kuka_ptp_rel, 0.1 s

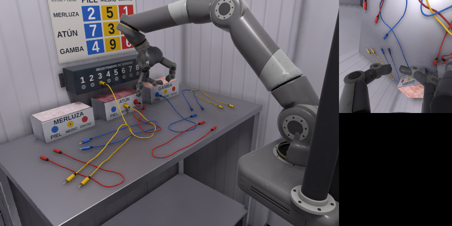R joints -3 40 24 66 -80 119 -60, 665 59 154, -10 -50 -86, 66 61 -43, 17, tips 0 -21 158, 30 126 156, 0 19 160, -30 125 157. Torso joints 681. Base. Camera -266 682 475, 76 -52 -39, -58 -82 -2

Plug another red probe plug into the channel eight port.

PTP_REL {A1 0.03, A2 0.65, A3 0.05, A4 0.27, A5 0.26, A6 -0.73, A7 0.89}
